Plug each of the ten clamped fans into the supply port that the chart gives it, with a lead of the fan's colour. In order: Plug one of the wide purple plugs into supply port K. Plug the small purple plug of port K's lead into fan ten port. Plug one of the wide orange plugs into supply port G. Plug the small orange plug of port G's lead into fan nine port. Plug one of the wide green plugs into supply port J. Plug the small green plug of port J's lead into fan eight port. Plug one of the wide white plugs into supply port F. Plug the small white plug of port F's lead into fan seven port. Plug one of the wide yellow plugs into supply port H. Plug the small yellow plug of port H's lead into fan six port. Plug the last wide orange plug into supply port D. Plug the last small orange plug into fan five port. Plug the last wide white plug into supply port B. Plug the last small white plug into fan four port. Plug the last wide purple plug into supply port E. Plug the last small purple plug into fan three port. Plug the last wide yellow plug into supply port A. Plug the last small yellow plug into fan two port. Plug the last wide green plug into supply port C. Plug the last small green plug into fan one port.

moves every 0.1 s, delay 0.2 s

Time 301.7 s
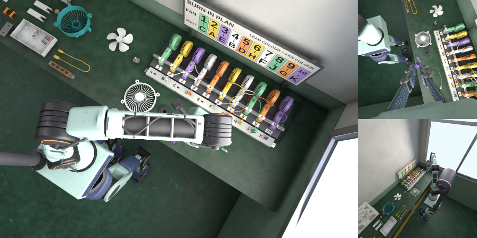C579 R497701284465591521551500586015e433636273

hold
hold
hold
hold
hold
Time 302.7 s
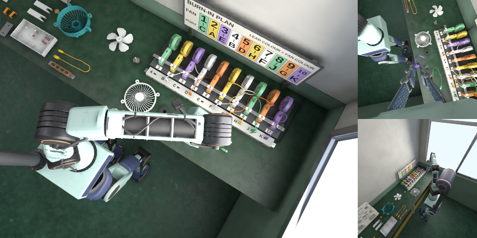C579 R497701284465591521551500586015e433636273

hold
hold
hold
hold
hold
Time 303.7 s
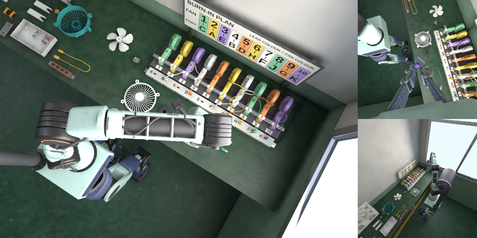C579 R497701284465591521551500586015e433636273

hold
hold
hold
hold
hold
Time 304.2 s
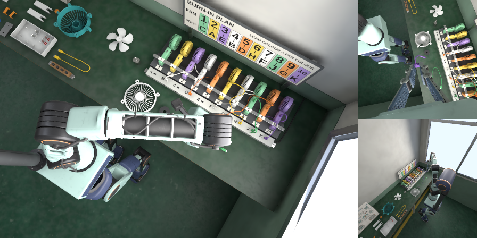C579 R497701284465591521551500586015e433636273

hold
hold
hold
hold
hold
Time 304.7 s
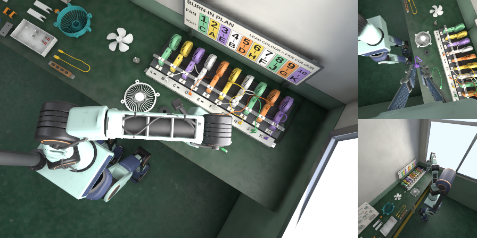C579 R497701284465591521551500586015e433636273

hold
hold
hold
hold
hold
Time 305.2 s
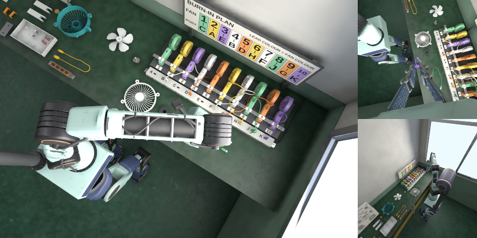C579 R497701284465591521551500586015e433636273

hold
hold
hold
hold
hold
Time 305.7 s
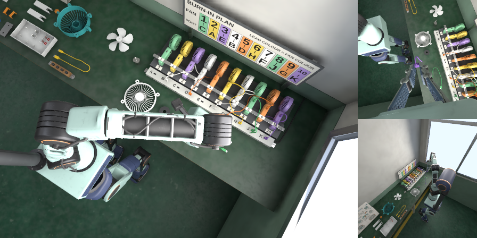C579 R497701284465591521551500586015e433636273

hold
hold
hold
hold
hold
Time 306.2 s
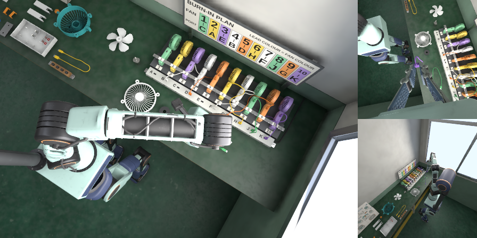C579 R497701284465591521551500586015e433636273

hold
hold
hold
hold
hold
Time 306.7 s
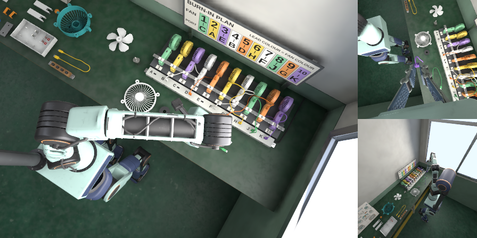C579 R497701284465591521551500586015e433636273

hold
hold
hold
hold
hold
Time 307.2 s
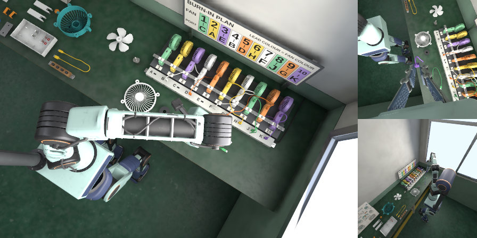C579 R497701284465591521551500586015e433636273

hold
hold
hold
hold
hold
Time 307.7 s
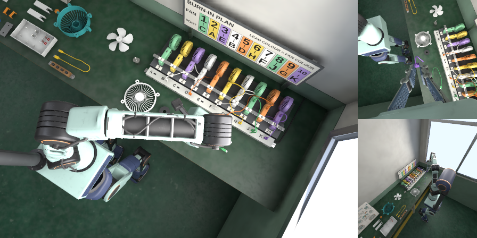C579 R497701284465591521551500586015e433636273

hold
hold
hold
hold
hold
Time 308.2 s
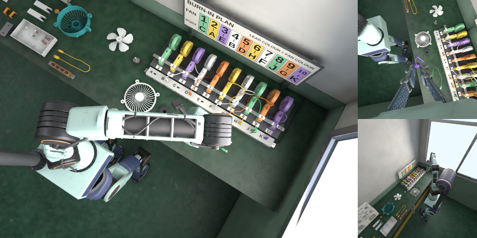C579 R497701284465591521551500586015e433636273

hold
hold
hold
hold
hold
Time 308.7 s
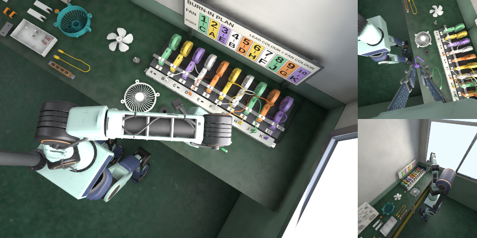C579 R497701284465591521551500586015e433636273

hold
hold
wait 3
R500516502500498501500
R501533503500496501500
R503546505501496502500
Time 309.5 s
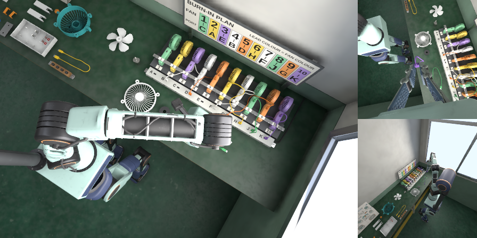C579 R497703285465591521551500586015e434636274

R506550506502498502500
R519549510505506504500
R533545515507515505500
R542541518509521505500e543531501
R543538519510523504500
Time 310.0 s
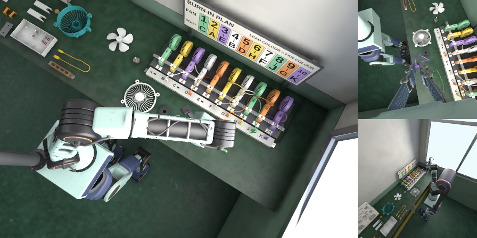C579 R505728290460587529556498583015e448645276

R540537521510526502500
R536540524509529502500
R526539526507531501500
R517539529504532500500
R509536529501533500500
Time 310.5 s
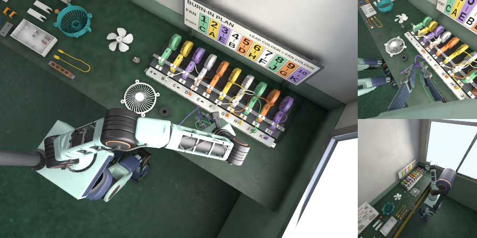C579 R524750302476577559589493546015e463658274

R503535529499533500500e483486517
R499534529499533501500e483487519
R497533529499532501500
R497534529499532502500
R497534527499531502500
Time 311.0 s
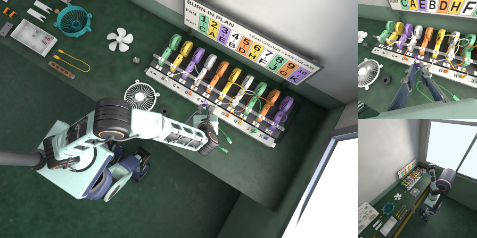C579 R526770317512577563599495488015e456653282

R496534522499526502500
R496532516499520502500
R498526510500512501500
R499520505500505500500
R500512501
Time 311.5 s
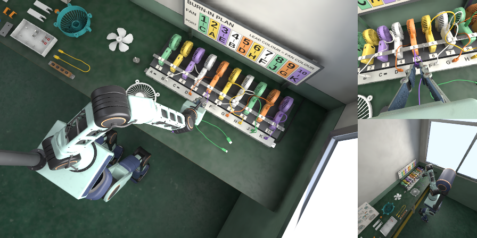C579 R524788328534579552586497448015e457656289

R500507500500500500500
R500503501
R500502501
hold
hold
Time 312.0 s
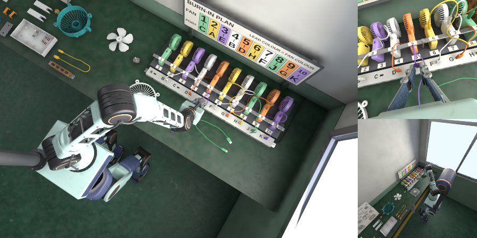C579 R524792328534579551585497447015e459659291

hold
hold
hold
hold
hold
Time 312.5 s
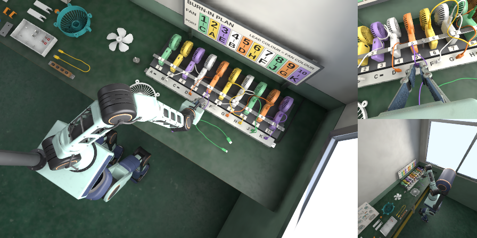C579 R524792328534579551585497447015e459659291

hold
hold
hold
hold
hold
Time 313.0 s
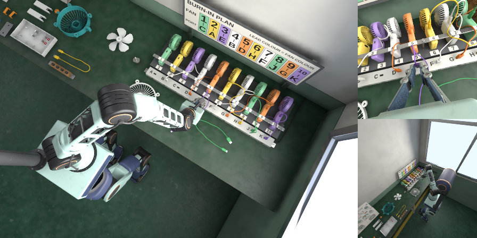C579 R524792328534579551585497447015e459659291

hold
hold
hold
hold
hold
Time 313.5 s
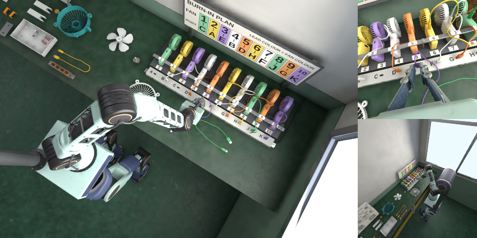C579 R524792328534579551585497447015e459659291

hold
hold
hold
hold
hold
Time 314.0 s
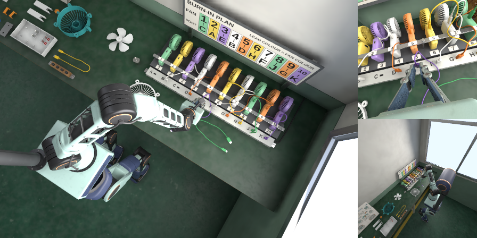C579 R524792328534579551585497447015e459659291

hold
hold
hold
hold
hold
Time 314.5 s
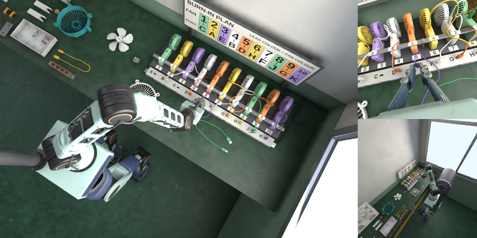C579 R524792328534579551585497447015e459659291

R501502499499501502500
R502504499498501504500
R503506501
R502506503
R501504502
R500504500
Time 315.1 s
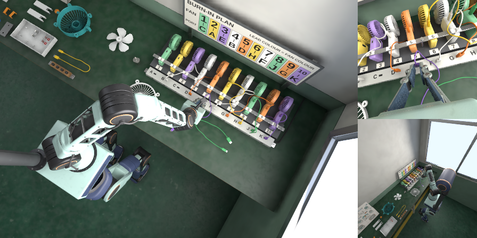C579 R525793328532581550585499447015e460660291

R500508500500500501500
R500512500
R500514500
R500514500
R500511500
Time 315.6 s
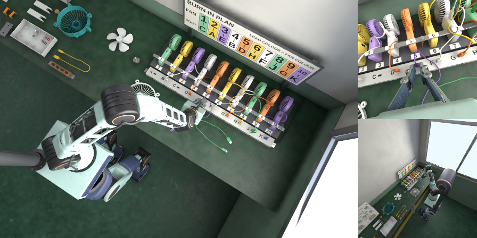C579 R525795328531580551585500447015e461662291

hold
R500505500
R500500500
R500499500
hold
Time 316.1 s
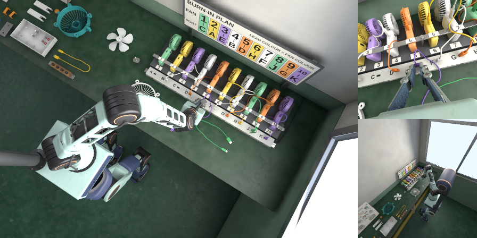C579 R525796328531580550585500447014e461662292

hold
R500499500500500500534
hold
hold
hold
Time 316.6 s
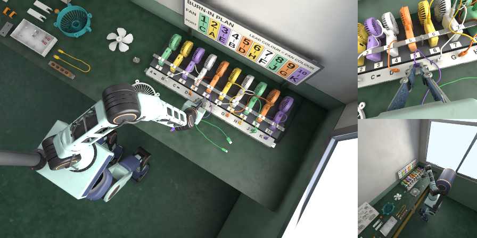C579 R525795328531581550585500447025e461661292

hold
hold
R498492497
R495478492
R488469485499503504500
